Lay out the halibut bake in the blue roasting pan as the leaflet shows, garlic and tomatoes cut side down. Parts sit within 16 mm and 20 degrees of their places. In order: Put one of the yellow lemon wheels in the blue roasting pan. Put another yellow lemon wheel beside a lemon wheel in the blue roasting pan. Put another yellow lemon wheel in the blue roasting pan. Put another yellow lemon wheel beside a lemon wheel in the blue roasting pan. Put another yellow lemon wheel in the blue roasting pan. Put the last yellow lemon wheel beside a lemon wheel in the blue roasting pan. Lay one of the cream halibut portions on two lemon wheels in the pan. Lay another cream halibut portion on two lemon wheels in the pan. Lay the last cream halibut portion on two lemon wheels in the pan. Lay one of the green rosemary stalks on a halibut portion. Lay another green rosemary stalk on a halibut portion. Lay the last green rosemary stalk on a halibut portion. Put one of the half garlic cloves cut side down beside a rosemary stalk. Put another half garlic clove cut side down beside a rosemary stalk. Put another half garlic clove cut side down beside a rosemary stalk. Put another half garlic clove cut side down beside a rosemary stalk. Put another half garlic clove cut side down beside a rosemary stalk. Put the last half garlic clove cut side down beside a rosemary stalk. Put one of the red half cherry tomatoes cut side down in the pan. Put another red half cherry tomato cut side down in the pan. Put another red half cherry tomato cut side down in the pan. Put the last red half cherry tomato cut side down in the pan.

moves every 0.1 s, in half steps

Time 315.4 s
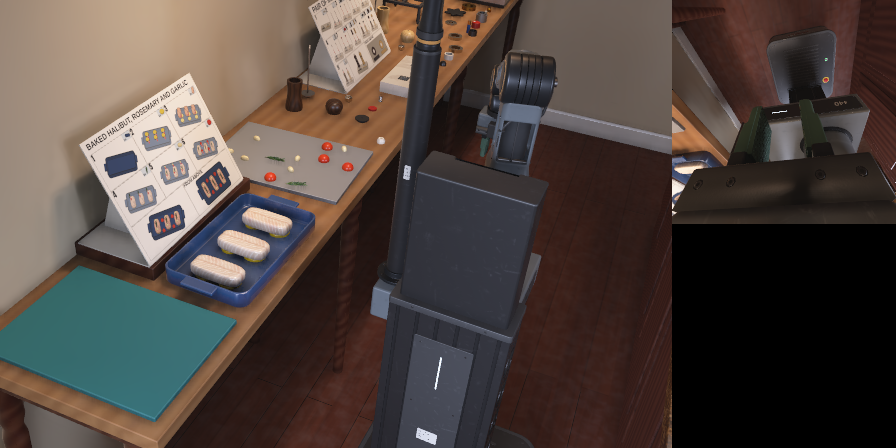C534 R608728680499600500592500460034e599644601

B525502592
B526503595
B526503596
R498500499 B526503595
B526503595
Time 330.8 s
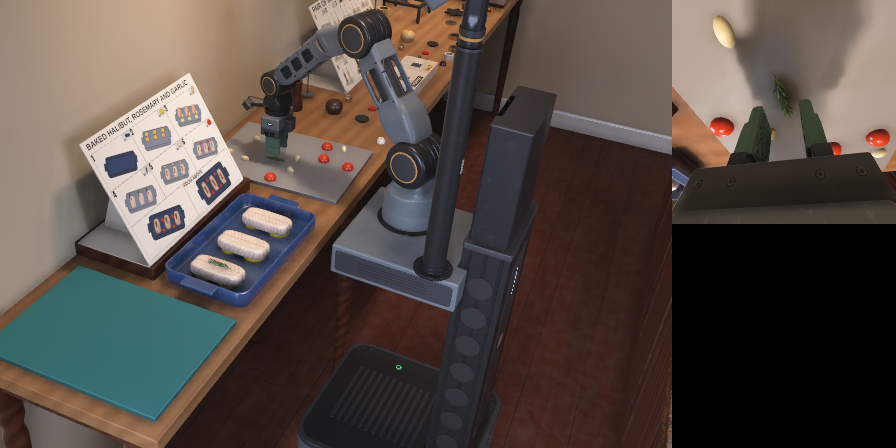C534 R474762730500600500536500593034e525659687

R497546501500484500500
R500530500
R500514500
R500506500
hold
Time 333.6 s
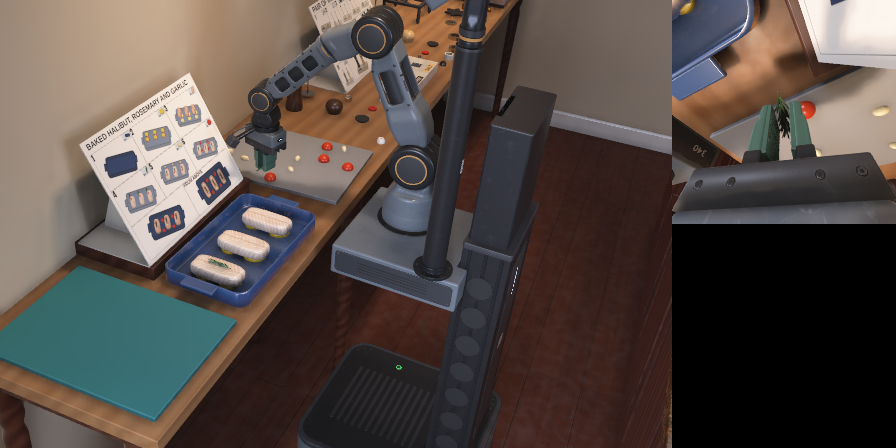C534 R469753689500600500419500558015e531650668

R492500416500432500500
R492500416498432499500
R493500419498432499500
R493500419497432501500
R492500416497430501500
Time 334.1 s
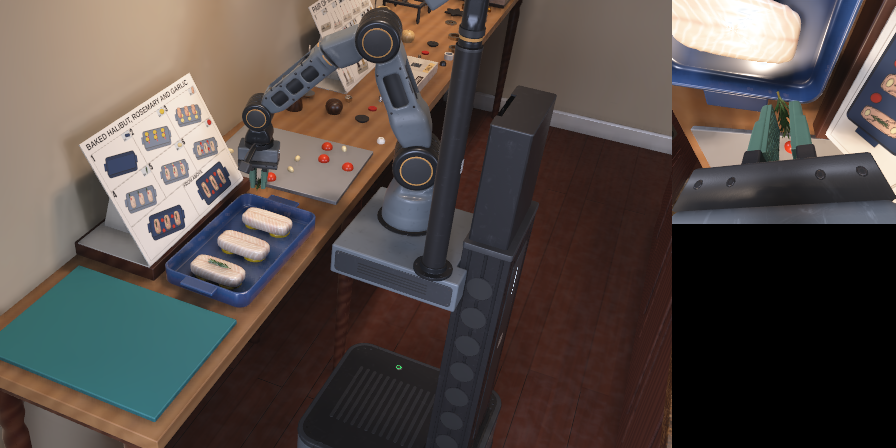C534 R466753667500600500400500500015e532649661

R492500416500430500500
R492500416500432500500
R492500418498432499500
R492500418498432499500
R492502418498432499500
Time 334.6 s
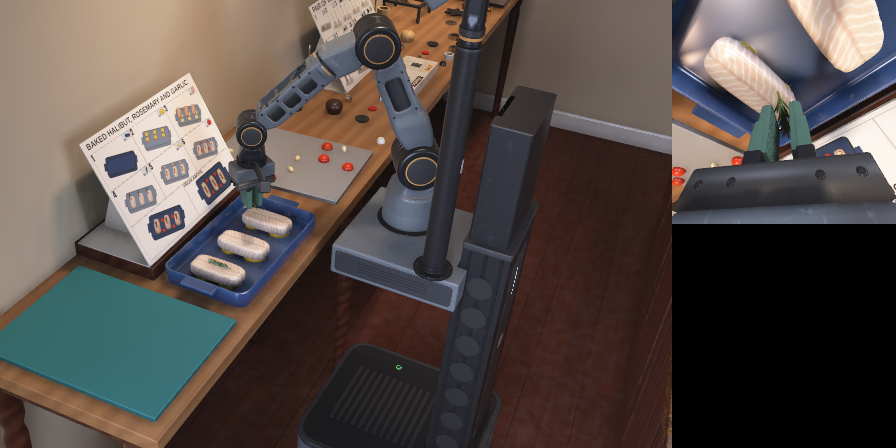C534 R464753645500600501419501441015e530650654

R492504416499432502500
R492508418499430502500
R492514422498434499500
R493530437498458499500
R495540455500482500500
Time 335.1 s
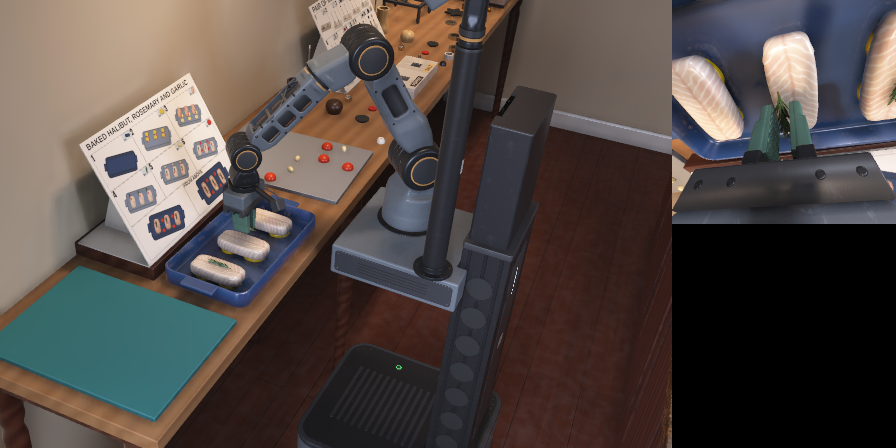C534 R462758626500600500458500409015e525653646

R497536479
R499526493499500502511
hold
hold
hold
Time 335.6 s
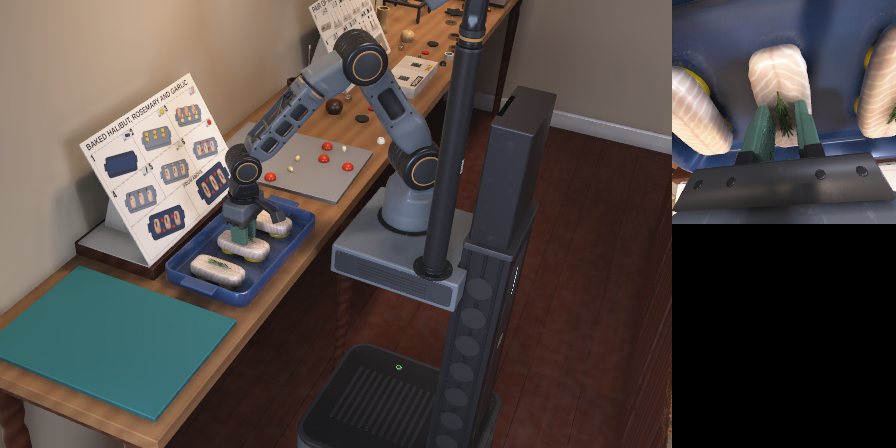C534 R462762624500600500459500409026e522656644

hold
hold
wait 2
R502474510
R505452522500504500508
R512452548500526500500
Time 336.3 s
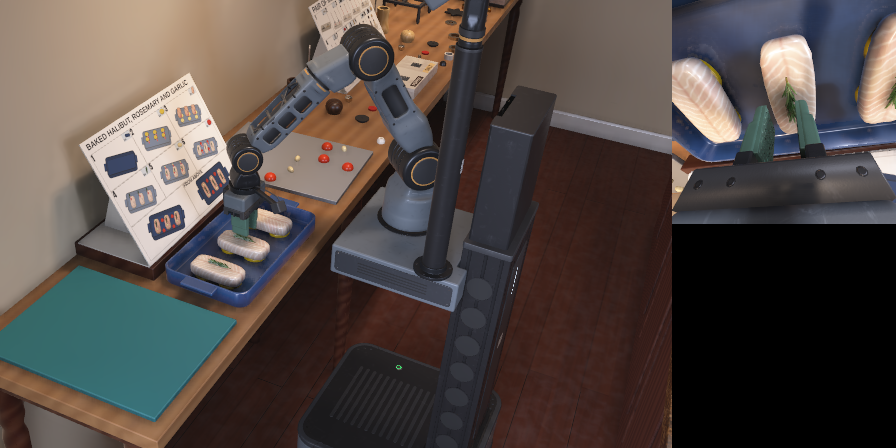C534 R462756627499600500457500410026e525653646

R516472571500550500500
R518486585500566500500
R520492586501570498500
R520496586501570498500
R518500585500572500500
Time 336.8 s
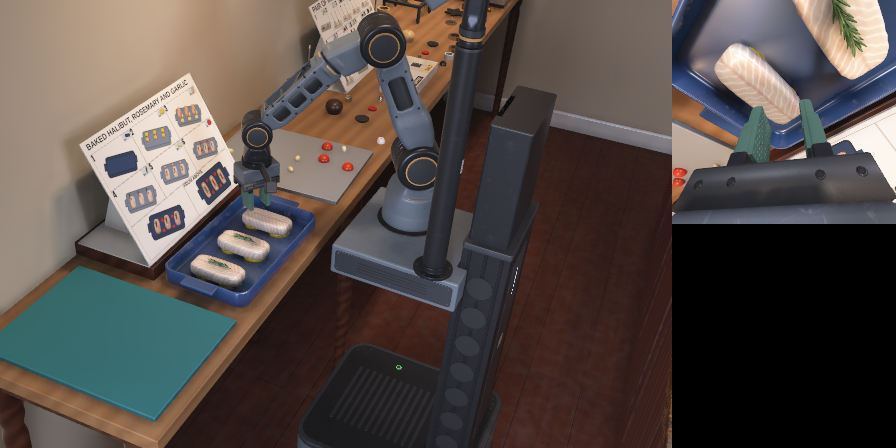C534 R468753649500600500414500450034e532649654

R520500586500572500500
R518500585500570500500
R518500585501570498500
R517500587503572499500
R516500586503572499500
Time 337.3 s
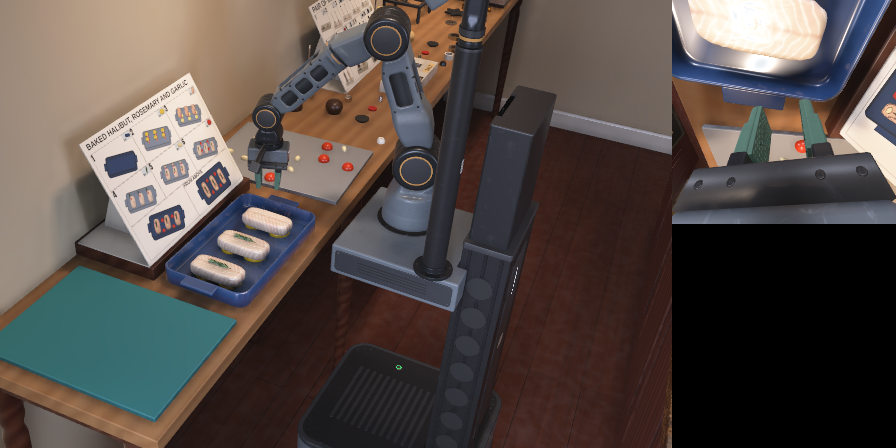C534 R473753671500600500401500512034e536648660

R511500586502570501500
R504502587500570500500
R500502587500570500500
R493500586501572498500
R484500586503570499500
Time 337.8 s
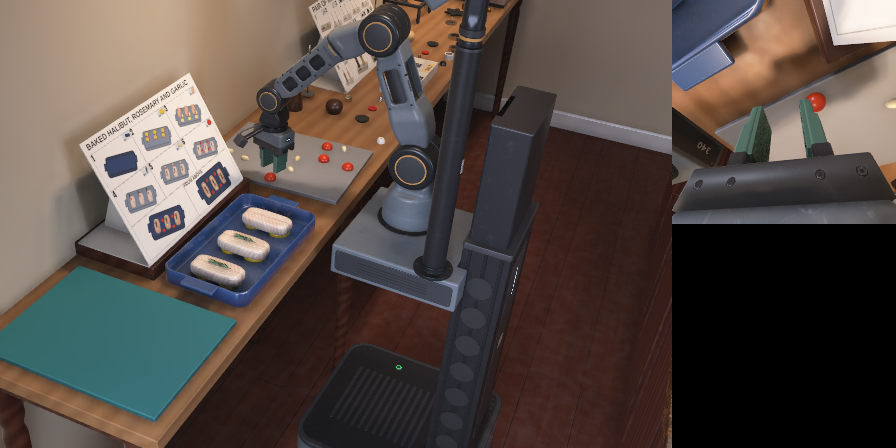C534 R474753694500600499428500569034e535649667

R473500582503570499500
R462500577500570500500
R450500569500570500500
R439502561502570501500
R429502550502570501500
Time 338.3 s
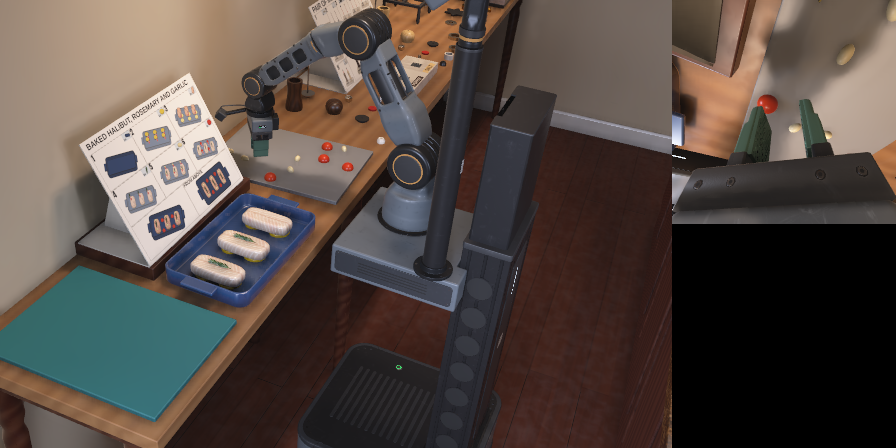C534 R462753712500600500483500599034e525655677

R422502540502570501500
R419502533500572500500
R418504531500572500500
R420508532502570501500
R425516530502568501500
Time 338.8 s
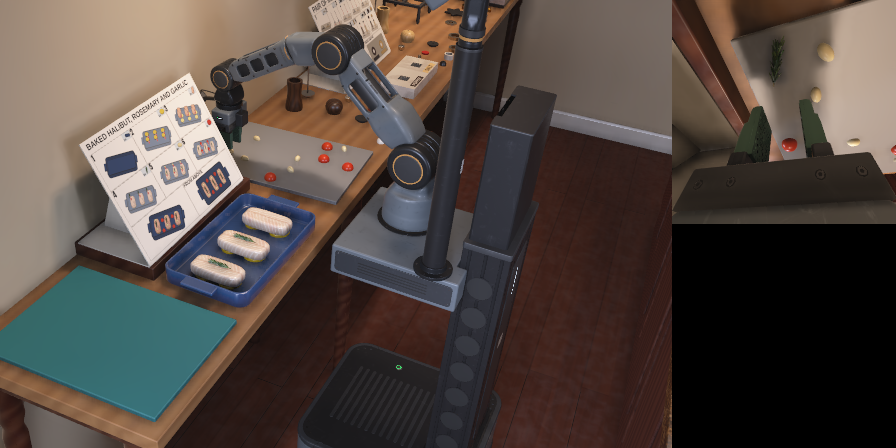C534 R441754721501600500545500589034e511668684

R443532521500556500500
R464544514500540500500
R486532506501522503500
R496512503
hold
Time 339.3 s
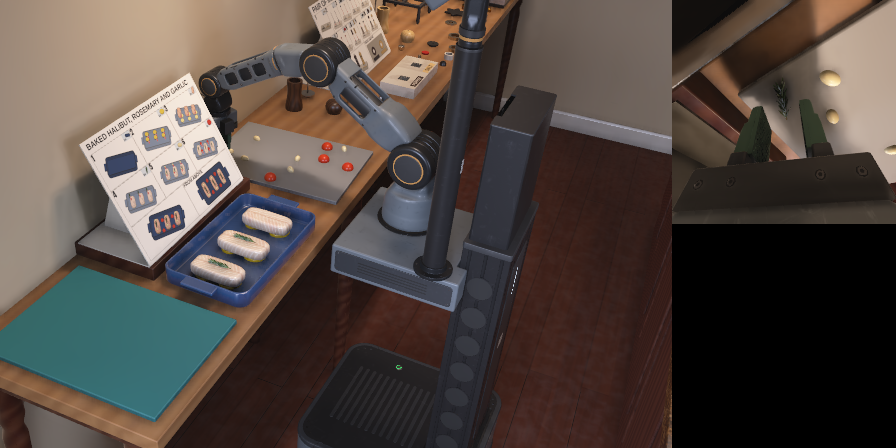C534 R435761724500600500566500575034e504678687

hold
R501522498500506500500
R502542496500512500500
R500544496
R498530499
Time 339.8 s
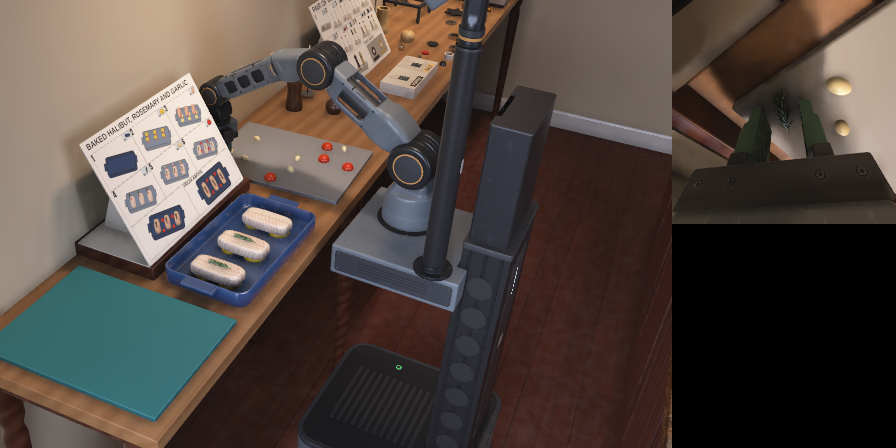C534 R435768724500600500570500571034e502680688

R500514500
hold
hold
R500500500500500500478
hold
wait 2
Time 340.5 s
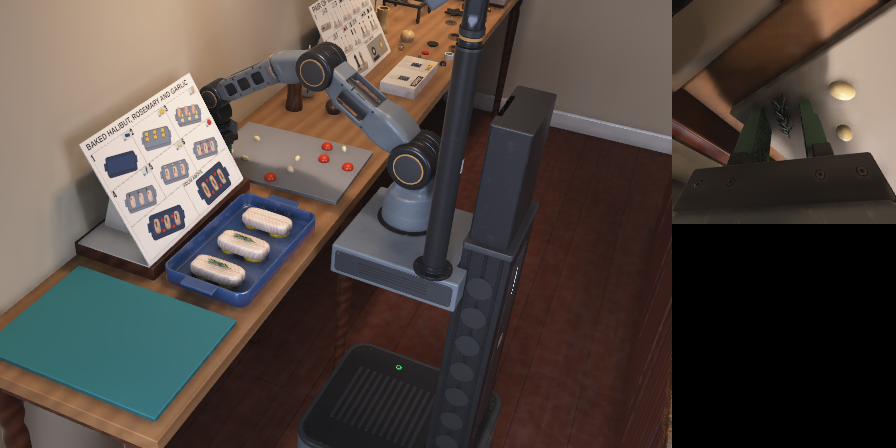C534 R435769724500600500570500571033e502681688

hold
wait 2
R500500500500500500495
hold
hold
R500470500
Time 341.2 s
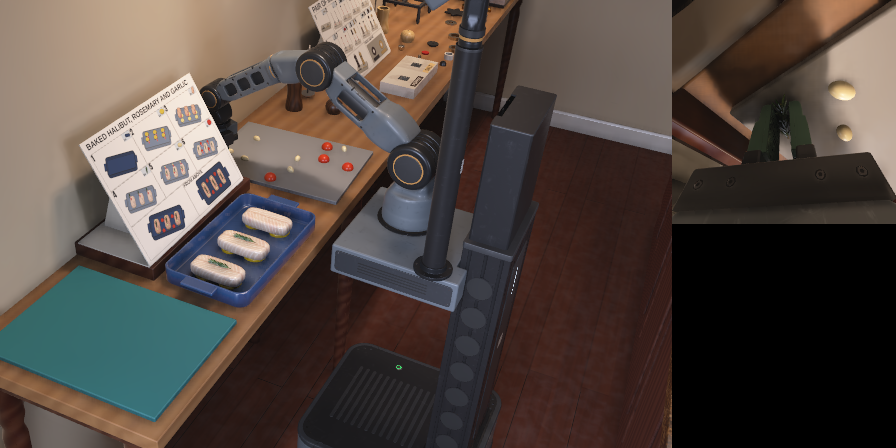C534 R435769724500600500570500571015e502681688

R505442498
R529426492500496500500
R556432481500492500500
R581450471500490500500
R595474462499488497500
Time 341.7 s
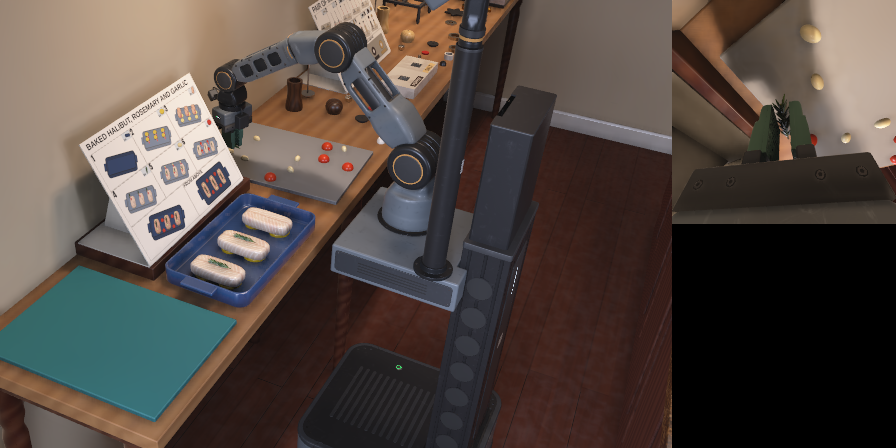C534 R447753719499600500566500575015e512666683

R595492449499486497500
R586498433499486497500
R573500416500488500500
R559502404500488500500
R544502397498488499500
